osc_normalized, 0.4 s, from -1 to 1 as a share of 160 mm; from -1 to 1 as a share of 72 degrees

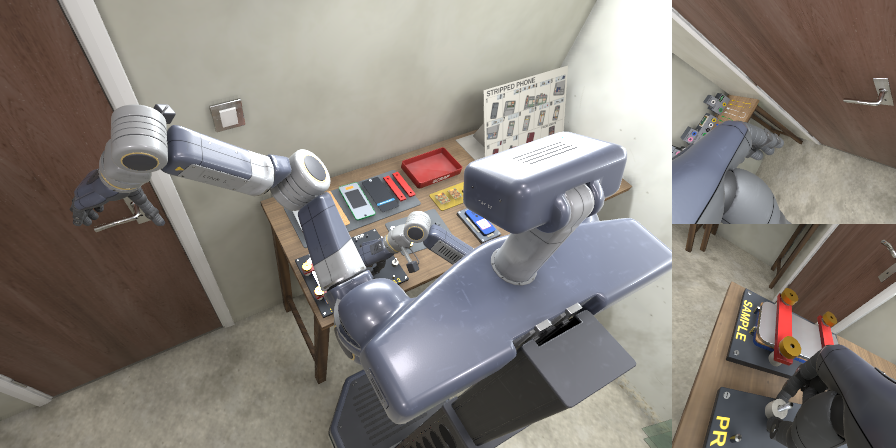R 354 16 889, 0 0 -100, 33 94 0, 5, tips 15 33 124, 16 62 125, 7 44 63, -10 43 56, -22 42 51. L 423 528 1367, 0 0 -100, -59 -81 0, 96, tips 15 12 123, 21 -106 124, 4 -106 125, -13 -107 122, -28 -104 102. Base. Camera -111 399 1919, 52 -29 -80, -44 -90 4

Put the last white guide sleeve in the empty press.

[0.000, -0.001, -0.007, 0.000, 0.000, 0.000, 1.00, 0.006, -0.008, 0.001, -0.001, 0.009, 0.004, 0.000, 0.000, 0.000, 0.000, 0.000, 0.000, 0.000, 0.000, 0.000, 0.000, 0.000, 0.000, 0.000, 0.000, 0.000, -1.00, 0.000, 0.000, 0.000, 0.000, 0.000, 0.000, 0.000, 0.000, 0.000, 0.000, 0.000, 0.000, 0.000, 0.000, 0.000, 0.000, 0.000, 0.000]
